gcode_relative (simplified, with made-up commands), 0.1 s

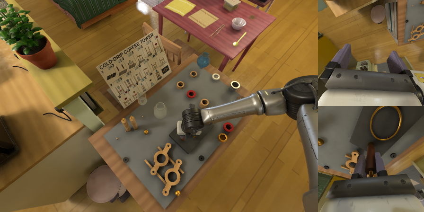R 393 -190 128, 0 0 -100, -28 -96 0, 23. L 331 498 570, 0 0 -100, 0 -100 0, 94. Base. Head -15 63. Camera 221 -16 839, 43 -11 -89, -25 -97 0

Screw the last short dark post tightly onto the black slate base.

T1 G91 G1 X0.0 Y-0.2 Z-1.0 A0.0 B0.0 C-11.1 S15.5
